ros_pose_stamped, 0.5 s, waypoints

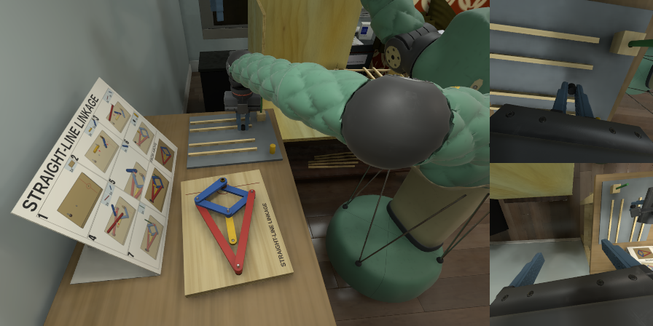R 685 -512 320, 0 0 -100, 0 100 0, 110. L 674 -223 45, 0 1 -100, -97 26 0, 14. Camera 845 466 576, -17 -69 -71, -97 26 -1
right_pose: {position: {x: 0.6849, y: -0.5115, z: 0.3205}, orientation: {x: 0.000, y: -1.000, z: -0.002, w: 0.001}}
right_gripper: {position: 0.1100}
left_pose: {position: {x: 0.6738, y: -0.2233, z: 0.0450}, orientation: {x: -0.610, y: 0.792, z: 0.002, w: 0.004}}
left_gripper: {position: 0.0144}

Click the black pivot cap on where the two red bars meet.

right_pose: {position: {x: 0.6844, y: -0.5112, z: 0.3209}, orientation: {x: 0.000, y: -1.000, z: -0.001, w: 0.001}}
left_pose: {position: {x: 0.7308, y: -0.0252, z: 0.0832}, orientation: {x: -0.598, y: 0.802, z: 0.001, w: -0.001}}
left_gripper: {position: 0.0002}
